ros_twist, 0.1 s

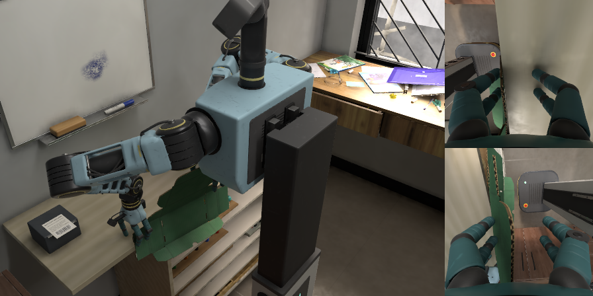R 231 -33 1023, -3 1 -100, -100 5 3, 75, tips 19 -45 131, 19 45 131, -19 45 131, -19 -46 131. L 358 194 863, 3 0 -100, 100 -1 3, 46, tips 19 28 130, 19 -34 131, -19 -34 131, -19 34 131. Base. Camera -519 763 1865, 55 -63 -55, -76 -65 0

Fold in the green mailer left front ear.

right_twist: {linear: {x: -0.118, y: -0.002, z: -0.081}, angular: {x: 0.02, y: 0.65, z: 0.00}}
right_gripper: {position: 0.074}
right_thumb: {thumb_x: 0.000, thumb_y: 0.000, thumb_z: 0.000}
right_index: {index_x: 0.000, index_y: 0.000, index_z: 0.000}
right_middle: {middle_x: 0.000, middle_y: 0.000, middle_z: 0.000}
right_ring: {ring_x: 0.000, ring_y: 0.000, ring_z: 0.000}
left_twist: {linear: {x: 0.000, y: 0.000, z: 0.000}, angular: {x: 0.00, y: 0.00, z: 0.00}}
left_gripper: {position: 0.031}
left_thumb: {thumb_x: 0.000, thumb_y: 0.021, thumb_z: 0.008}
left_index: {index_x: 0.000, index_y: 0.010, index_z: 0.000}
left_middle: {middle_x: 0.000, middle_y: 0.000, middle_z: 0.000}
left_ring: {ring_x: 0.000, ring_y: -0.010, ring_z: -0.004}
cmd_vel: {linear: {x: 0.000, y: 0.000}, angular: {z: 0.00}}
